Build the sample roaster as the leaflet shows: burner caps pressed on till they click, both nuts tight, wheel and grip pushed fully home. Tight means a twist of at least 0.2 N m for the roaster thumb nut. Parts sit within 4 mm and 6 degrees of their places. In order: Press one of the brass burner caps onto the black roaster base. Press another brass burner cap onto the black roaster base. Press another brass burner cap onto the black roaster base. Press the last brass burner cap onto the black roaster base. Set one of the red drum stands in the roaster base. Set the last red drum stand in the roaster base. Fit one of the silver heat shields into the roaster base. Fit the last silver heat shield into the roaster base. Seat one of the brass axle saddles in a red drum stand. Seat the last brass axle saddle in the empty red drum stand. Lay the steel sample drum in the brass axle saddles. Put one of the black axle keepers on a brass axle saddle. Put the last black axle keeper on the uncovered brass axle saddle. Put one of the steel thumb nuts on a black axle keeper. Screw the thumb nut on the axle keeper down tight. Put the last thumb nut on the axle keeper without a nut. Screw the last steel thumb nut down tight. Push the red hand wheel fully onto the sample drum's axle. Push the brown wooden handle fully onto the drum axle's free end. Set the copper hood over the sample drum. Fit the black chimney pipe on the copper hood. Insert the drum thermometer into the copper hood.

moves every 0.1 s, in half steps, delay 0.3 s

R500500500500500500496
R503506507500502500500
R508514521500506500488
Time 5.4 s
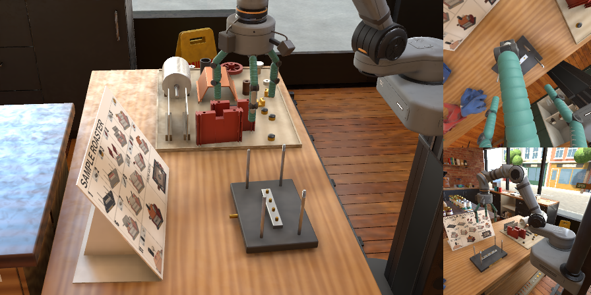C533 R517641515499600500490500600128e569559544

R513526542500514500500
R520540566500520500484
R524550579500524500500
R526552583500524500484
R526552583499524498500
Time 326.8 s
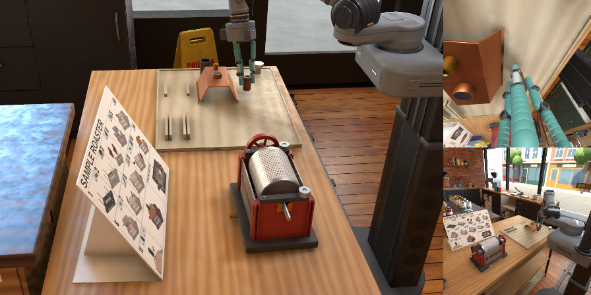C533 R528703672512595472560516578033e551598654

R500500500502500499500 B500559500
R500500500 B500556500
B500550500
B500541500
B500529500
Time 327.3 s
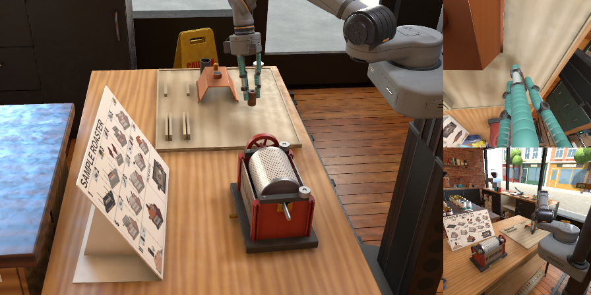C533 R531702641512596474560514579033e554598622

B500515500
hold
hold
hold
hold
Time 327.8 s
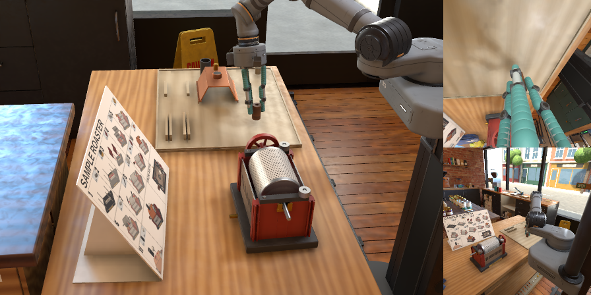C533 R532702624512596474560514579033e556598608

hold
hold
hold
R499482498
R499462494500498500500
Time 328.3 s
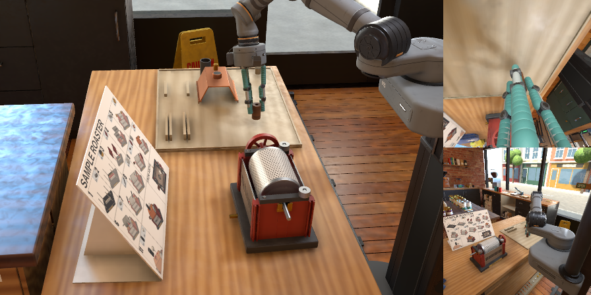C533 R532702625512596474560514579033e555598608

R501438479499490503500
R504422461498482505500
R505422440499472507500
R507432424500464509500
R505442412498458510500
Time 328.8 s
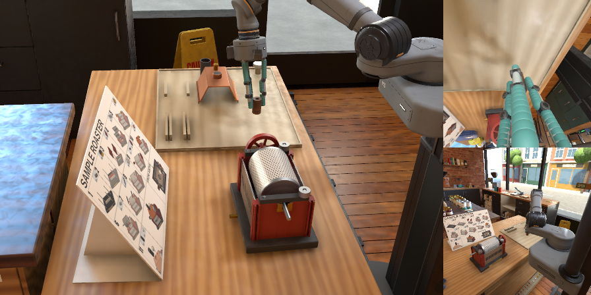C533 R532692622511596474556516582033e558588603

R504452405498454510500
R505462403499452512500
R508468399499450512500
R507472397499450512500
R507476397499448512500e531476419
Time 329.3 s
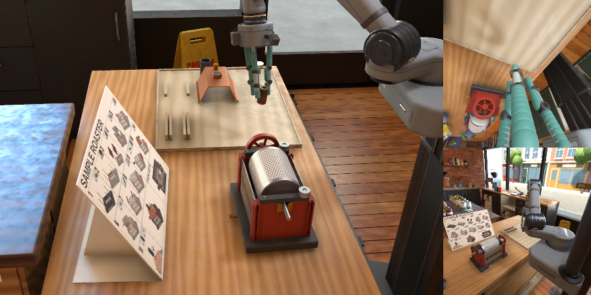C533 R533676599510597478520519596033e565571581

R507482397498448510500
R507484397499450512500
R507484397501450511500
R507482397500448509500
R506484395500448509500
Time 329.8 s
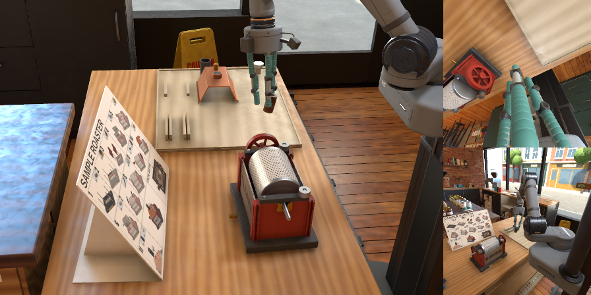C533 R536669571508598483470519593033e574564559

R506484395500448509500
R507484397502448508500
R507484397502450508500
R507484397500450509500
R507484397500448509500
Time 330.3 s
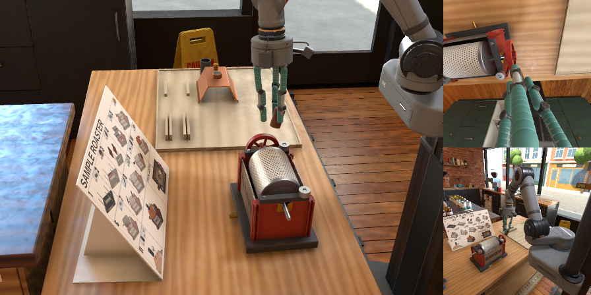C533 R537665545506599487431514571033e580560544

R507484397501448506500
R507484397503448505500
R505486398501448506500e516512449
R507490397501448506500
R509494396503448505500
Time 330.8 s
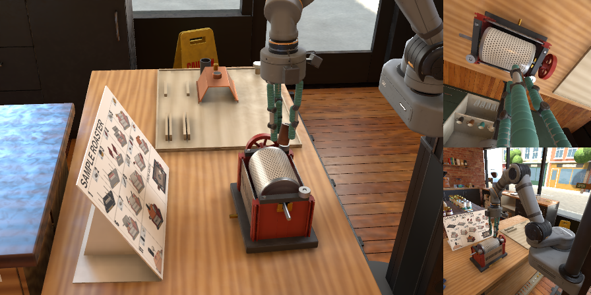C533 R539660516504600492404507528033e587558528

R506500395503448505500
R505510396503448505500
R506520400502450504500
R505538407502452504500
R504556419500458504500
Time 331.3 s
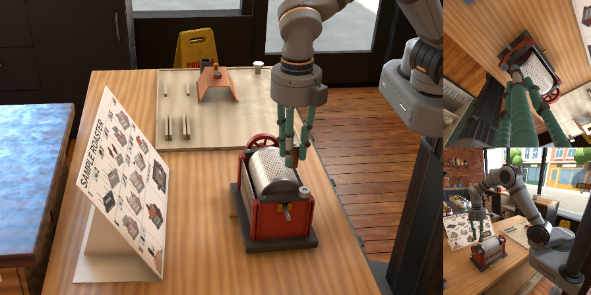C533 R541658484502600497404501473033e588564510

R502564444499472503500
R502564471498486501500
R499552489498494501500
R498536501
R499522503
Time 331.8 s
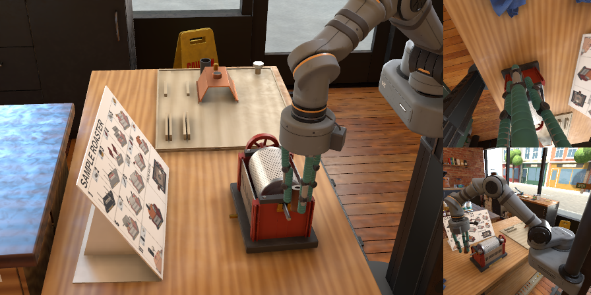C533 R543672463501600501420501440033e583575496

R499512503
hold
R500502500
hold
hold
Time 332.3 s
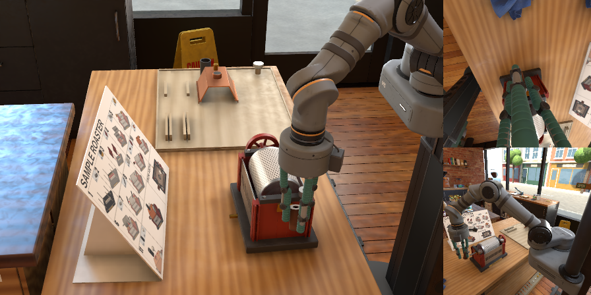C533 R543679462500600500421500439033e582577495

hold
R497500504500500500508
R495498509
R492498515
R491496518501502502500
R491496519
R496496520
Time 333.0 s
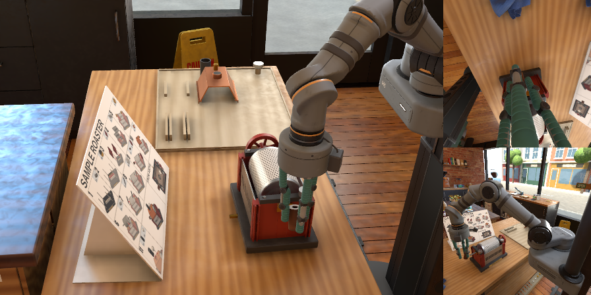C533 R542679463500600500421500439034e582577496

R496498520500500500500e505496511
R496500520
R498502519
R499506516
R499508512
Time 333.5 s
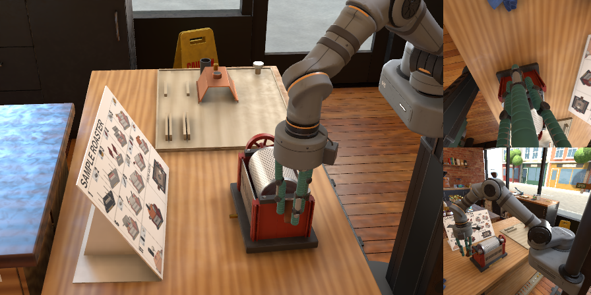C533 R540678469499600500420499439034e582575499

R500506504500500500490
R501500493
R503496483
R503492470496500500500
R505494463488500499500
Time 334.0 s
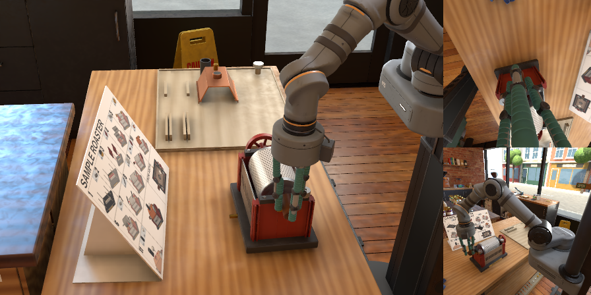C533 R540680472499600500420499439033e582575500

R506500460481498498500
R504508461479500497500
R503518474481500498500
R501524488487500500500
R501520497491500500500
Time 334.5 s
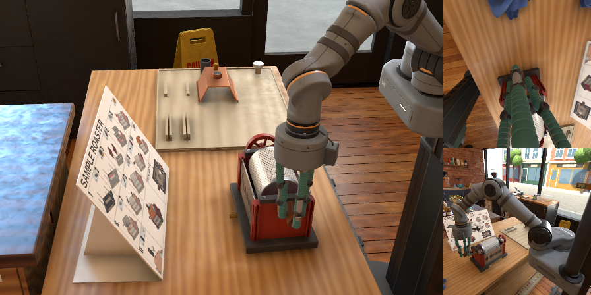C533 R541679463500600491421495439032e582575499

R500514500
R498508501
R500504500
R500502500499500498500
hold
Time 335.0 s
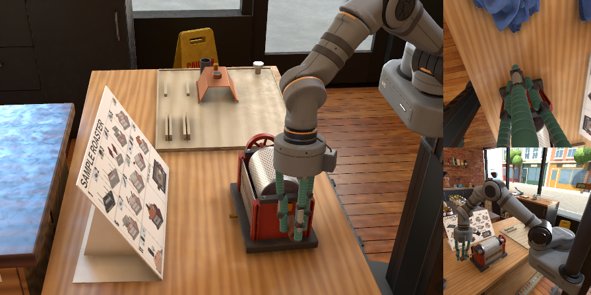C533 R541684460501598482421490440032e580577500

hold
hold
R502500499496500500500
R502500499491498500500
R501500502487498500500
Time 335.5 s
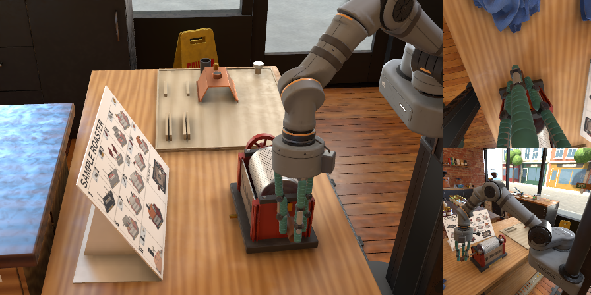C533 R541684460502598481421490440032e580577500

R501498502486500498500
R500498504488500499500
R499500507
R498500510
R499500512
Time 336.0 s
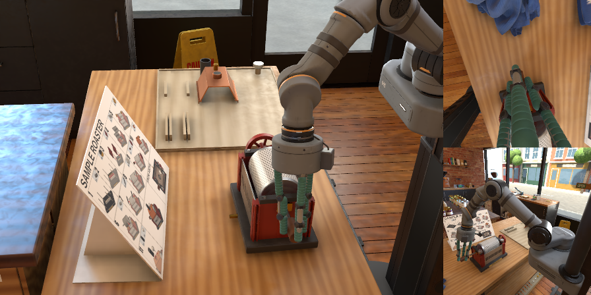C533 R542684460503596472421485441032e579576504

R499500512
R498500510
R498500510
R498500510
R498500510
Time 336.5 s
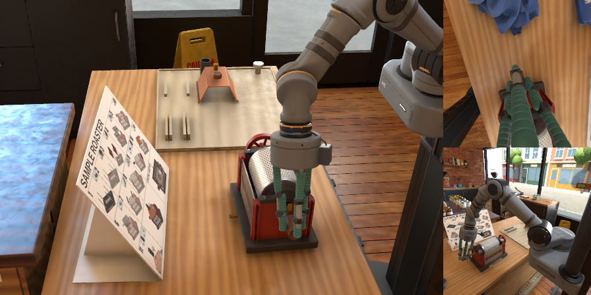C533 R541684463503596471421484441032e578575505

R500498509
hold
hold
hold
R499500503
